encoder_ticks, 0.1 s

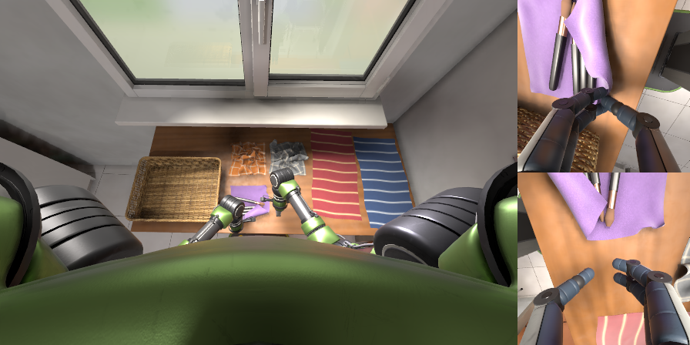R joints -26 -11 90 17 -112 28, 282 -92 83, 5 0 -100, 100 -1 5, 26, tips 0 -22 146, 12 21 147, -12 21 147. L joints -38 -24 96 18 -92 39, 215 98 56, 22 1 -97, -97 -7 -22, 0, tips 0 5 144, 12 -4 146, -12 1 146. Torso joints 798. Base. Head 0 69. Camera 87 0 1027, 36 0 -93, 0 -100 0
1748,1919,3070,2240,777,2370,26,0,-22,146,12,21,147,-12,21,147,1617,1773,3140,2252,999,2492,0,0,5,144,12,-4,146,-12,1,146,798,0,0,2048,2048,2830

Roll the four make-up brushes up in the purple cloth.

1739,1940,3046,2251,772,2381,26,0,-22,146,12,21,147,-12,21,147,1560,1744,3147,2250,1070,2533,0,0,-13,134,12,11,139,-12,14,138,798,0,0,2048,2047,2830
